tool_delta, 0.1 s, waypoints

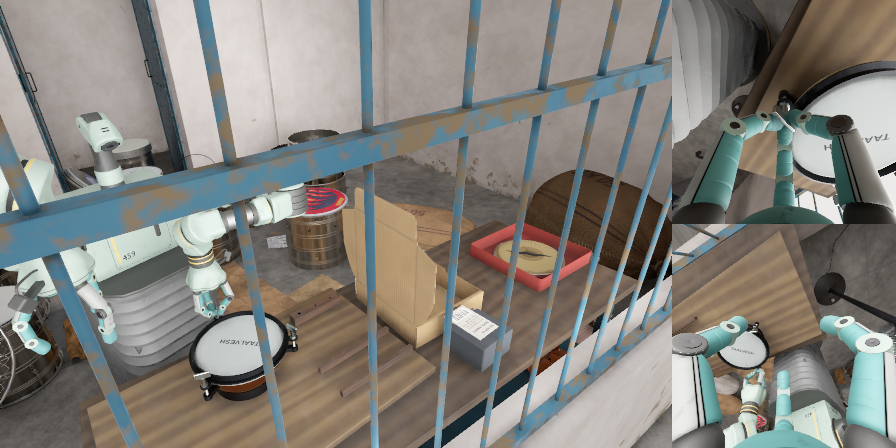R -418 417 495, 1 100 0, -93 1 36, 91, tips 0 -54 146, 47 27 147, -47 26 147. L -354 674 841, 0 100 0, 99 0 11, 1, tips 0 14 144, 5 -5 141, -5 -2 140. Base. Camera 822, -3 46 89, 100 6 0

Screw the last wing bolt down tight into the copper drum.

R500500500500500500499t500500500i500500500m500500500 L502499500499500516499t500491496i495506497m505502498 B500501500
